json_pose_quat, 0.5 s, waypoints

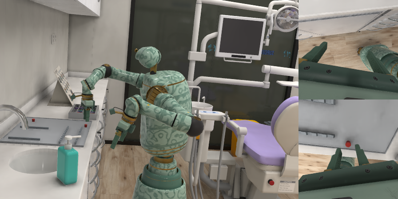R 495 -20 62, -1 0 -100, 34 -94 0, 38. L 304 445 81, 32 -12 -94, -34 -94 0, 110. Base. Camera 333 1950 600, -11 -98 -19, -99 9 9
{"right": {"position": [0.495, -0.020, 0.062], "rotation": [0.002, 0.985, 0.171, -0.004], "gripper": 0.038}, "left": {"position": [0.304, 0.445, 0.081], "rotation": [0.030, 0.970, -0.171, 0.170], "gripper": 0.110}, "base": [0.000, 0.000, 0.000]}

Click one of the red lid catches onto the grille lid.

{"right": {"position": [0.497, -0.020, 0.029], "rotation": [0.002, 0.985, 0.173, -0.006]}, "left": {"rotation": [0.029, 0.970, -0.172, 0.168]}, "base": [0.000, 0.000, -0.001]}
